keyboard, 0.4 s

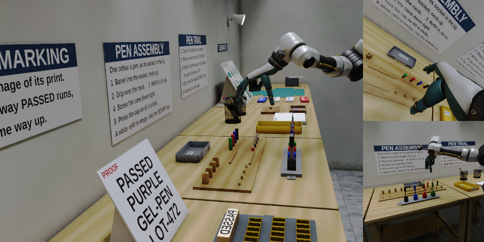R 253 208 1332, -8 100 4, -92 -9 39, 96, tips 15 -12 123, 24 106 124, 7 106 125, -9 40 66, -21 39 59. Base. Camera 394, -1 20 98, 100 5 0

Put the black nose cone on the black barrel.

B -23 -33 3.4
